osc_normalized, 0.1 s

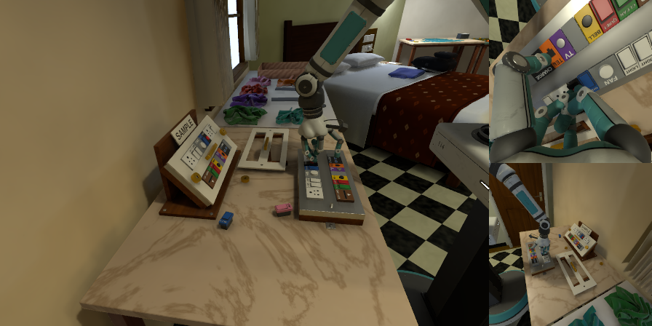R 439 -200 862, -20 0 -98, 98 0 -20, 43, tips 0 -59 147, -20 7 90, 9 12 147, -8 12 147, 14 4 117. Base. Camera 541 583 1294, 17 -84 -51, -99 -17 -5

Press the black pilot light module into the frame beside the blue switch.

[-0.001, 0.001, -0.038, 0.000, 0.000, 0.000, 0.46, 0.000, 0.000, 0.000, 0.000, 0.000, 0.000, 0.000, 0.000, 0.000, 0.000, 0.000, 0.000, 0.000, 0.000, 0.000, 0.000, 0.000, 0.000]
